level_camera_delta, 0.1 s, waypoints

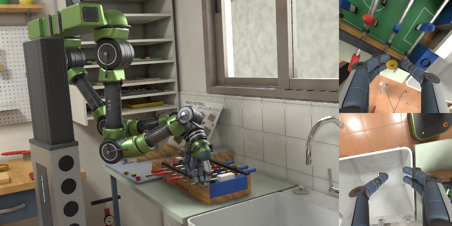R 90 431 1311, 0 100 0, -40 0 91, 31, tips 0 -24 145, 12 24 146, -12 24 146. L 82 472 1554, 2 100 -2, 79 -3 -61, 26, tips 0 21 145, 12 -20 147, -12 -24 148. Base. Camera 589, -1 13 99, 100 7 0

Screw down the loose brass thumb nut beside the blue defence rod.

R500501500500500500499t500500500i500500500m500498500 L510500519500500500496t500498500i500501500m500506499 B500501500
